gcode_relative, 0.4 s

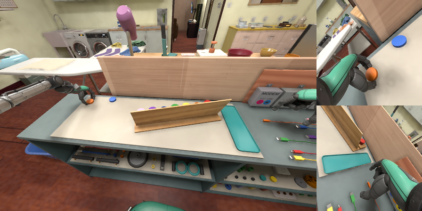R 531 -423 139, 0 0 -100, 72 70 1, 52, tips 15 1 124, 15 93 126, 6 44 74, -10 40 66, -22 40 59. L 593 589 24, -1 2 -100, -100 1 1, 45, tips 15 -16 124, 24 -76 125, 6 -76 125, -10 -40 66, -22 -40 59. Base. Head 12 34. Camera 160 18 463, 71 17 -68, 20 -98 -3

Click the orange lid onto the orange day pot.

T1 G91 G1 X0.0 Y0.0 Z0.0 A0.0 B0.0 C0.0 S51.7
T2 G91 G1 X0.1 Y0.0 Z-0.8 A0.0 B0.0 C0.0 S27.2
T2 M100 (thumb) 1.1 -3.0 0.2
T2 M100 (index) -0.9 2.1 0.2
T2 M100 (middle) 0.0 1.9 0.3
